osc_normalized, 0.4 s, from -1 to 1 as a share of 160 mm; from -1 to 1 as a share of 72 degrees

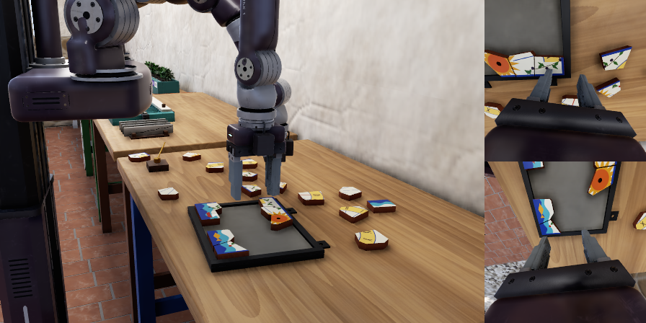R 314 -321 135, -1 0 -100, 99 11 -1, 62. L 425 -101 56, 0 -1 -100, 23 97 -1, 49. Base. Camera 84 -1089 431, 25 92 -29, 97 -26 1

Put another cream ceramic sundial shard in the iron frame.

[0.334, 0.191, -0.051, 0.002, -0.004, 0.075, -0.32, 0.054, 0.388, 0.073, 0.000, 0.000, 0.000, -0.04, 0.000, 0.000, 0.000]
